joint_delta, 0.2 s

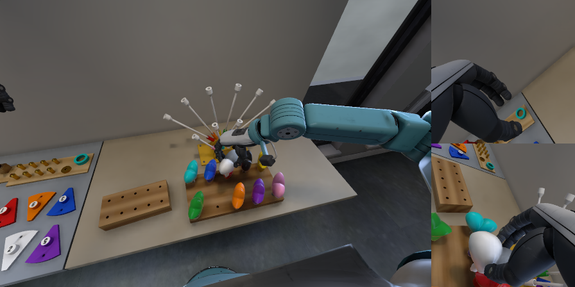R joints 73 56 -80 127 62 -55 30, 409 -126 214, -3 7 -100, 70 71 3, 32, tips 15 23 124, 23 71 126, 6 70 125. L joints 86 68 -51 108 74 -91 34, 488 360 421, 0 -1 -100, -100 0 0, 36, tips 15 -22 125, 24 -72 125, 6 -73 125. Torso joints 372. Base. Head -13 48. Camera 124 -18 627, 65 -15 -74, -23 -97 0

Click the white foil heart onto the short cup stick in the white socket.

R527518534457545481529485t501515497i499493499m500493498 L500500500500500500500499t500500500i500500500m500500500 B500500500
